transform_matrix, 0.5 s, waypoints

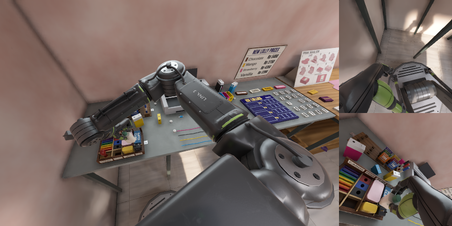R 439 -21 953, -10 -19 -98, 86 -52 2, 20, tips 15 30 124, 23 64 125, 6 65 125, -10 43 56, -22 42 51. L 110 187 631, -40 -54 -74, -85 -8 52, 96, tips 15 12 123, 21 -106 124, 4 -106 125, -13 -107 122, -28 -104 102. Base. Head -33 48. Camera 87 -42 1420, 57 -36 -74, -54 -84 0
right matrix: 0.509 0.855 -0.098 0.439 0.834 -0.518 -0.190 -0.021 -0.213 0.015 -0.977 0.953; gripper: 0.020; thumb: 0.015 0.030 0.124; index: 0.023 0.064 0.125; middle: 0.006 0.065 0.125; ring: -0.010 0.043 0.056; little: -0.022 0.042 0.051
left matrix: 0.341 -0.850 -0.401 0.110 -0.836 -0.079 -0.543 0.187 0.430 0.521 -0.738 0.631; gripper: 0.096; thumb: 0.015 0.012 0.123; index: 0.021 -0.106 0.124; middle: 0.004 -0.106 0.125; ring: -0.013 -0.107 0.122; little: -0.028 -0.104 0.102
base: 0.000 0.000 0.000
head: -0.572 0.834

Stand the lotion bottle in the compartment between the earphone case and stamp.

right matrix: 0.342 0.936 -0.087 0.447 0.906 -0.353 -0.231 0.066 -0.247 0.000 -0.969 0.935; gripper: 0.004; thumb: 0.017 0.047 0.119; index: 0.023 0.055 0.122; middle: 0.005 0.056 0.121; ring: -0.010 0.043 0.055; little: -0.021 0.041 0.051
left matrix: 0.341 -0.850 -0.401 0.110 -0.836 -0.079 -0.544 0.188 0.431 0.521 -0.737 0.631
